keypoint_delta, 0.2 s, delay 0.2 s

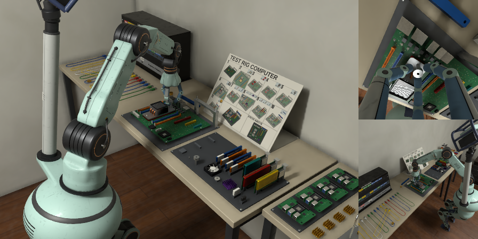R -37 831 1526, 0 100 0, 66 0 -75, 26, tips 0 -21 146, 18 10 147, -18 10 147. Base. Camera 891, 0 52 85, 100 0 0

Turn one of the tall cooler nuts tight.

R500500500479500466520500534t500500500i499500500m500500500 B500500500
